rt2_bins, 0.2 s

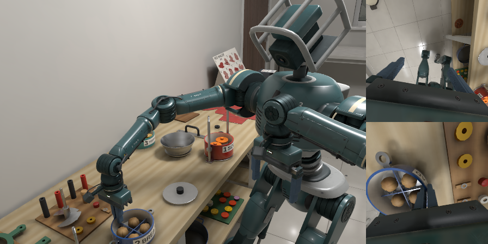R 610 -223 841, 0 0 -100, 36 -93 0, 5. L 314 161 1061, 0 0 -100, 0 -100 0, 110. Base. Camera 835 570 1526, -49 -77 -40, -83 55 -5

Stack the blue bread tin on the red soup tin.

0 128 128 134 128 128 128 255 128 128 128 128 128 128 0 128 128 128
